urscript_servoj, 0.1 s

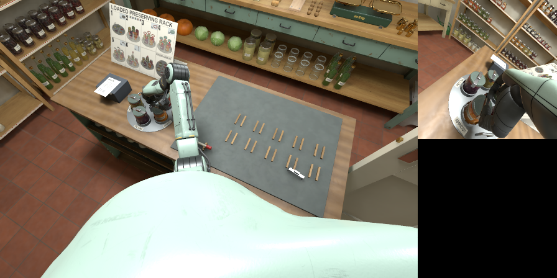R joints 7 30 85 30 -89 -46, 711 41 94, 1 2 -100, 70 72 2, 8, tips 22 37 128, 24 75 131, 8 54 76, -13 51 67. Torso joints 653. Head -17 60. Camera 94 -19 796, 48 -14 -87, -29 -96 0
servoj([0.1171, 0.5163, 1.4838, 0.5169, -1.5568, -0.8062])
rq_move(236)
set_thumb([0.022, 0.037, 0.128])
set_index([0.024, 0.075, 0.131])
set_middle([0.008, 0.054, 0.076])
set_ring([-0.013, 0.051, 0.067])
set_torso([0.653])
set_head([-0.2892, 1.0502])

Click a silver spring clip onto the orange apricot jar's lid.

servoj([0.1167, 0.5051, 1.4521, 0.5166, -1.5184, -0.8276])
rq_move(255)
set_thumb([0.023, 0.046, 0.125])
set_index([0.026, 0.065, 0.126])
